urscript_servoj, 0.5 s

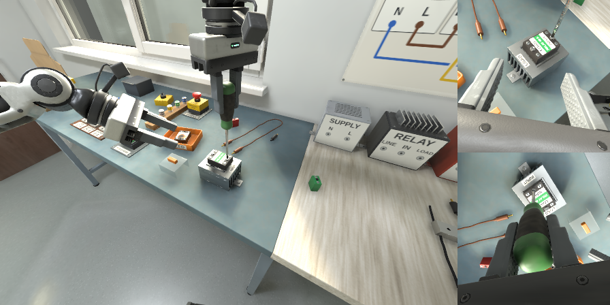R joints 123 0 -103 67 -55 93 20, 441 48 244, 0 0 -100, -70 71 0, 29. L joints 76 76 -71 116 121 -51 -40, 429 181 164, 28 -76 -59, -94 -35 0, 64. Torso joints 378. Base. Head 6 42. Camera 123 9 398, 74 8 -67, 11 -99 0
servoj([2.1422, -0.0002, -1.7899, 1.1739, -0.9655, 1.6157, 0.3408]) # right
rq_move(188) # right
servoj([1.3251, 1.3309, -1.2417, 2.0333, 2.1107, -0.8820, -0.7016]) # left
rq_move(106) # left
set_torso([0.378])
set_base([0.000, 0.000, 0.0000])
set_head([0.1084, 0.7335])

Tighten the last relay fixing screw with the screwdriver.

servoj([2.2492, -0.0467, -1.9732, 1.1643, -0.7842, 1.5123, 1.4487]) # right
rq_move(211) # right
servoj([1.3251, 1.3302, -1.2413, 2.0302, 2.1128, -0.8837, -0.7033]) # left
